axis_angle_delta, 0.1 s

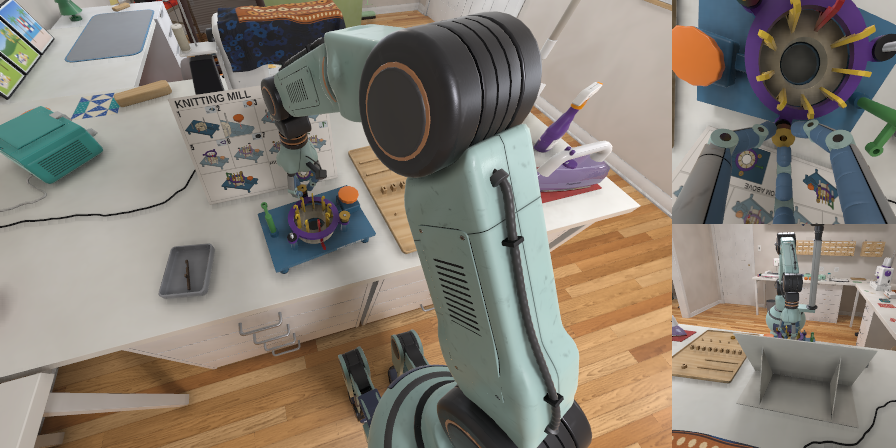R 515 139 128, 0 0 -100, 11 99 0, 22, tips 0 -19 147, 15 9 147, -17 10 146. Camera 50 189 642, 53 -16 -83, -30 -96 0

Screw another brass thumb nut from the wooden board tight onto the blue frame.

position: 0.0 0.0 -0.3; rotation: 0.00 0.00 -1.00 5.3; gripper: 0.6; thumb: 0.0 0.7 -0.3; index: -1.0 -0.5 -0.5; middle: 0.9 -0.5 -0.4
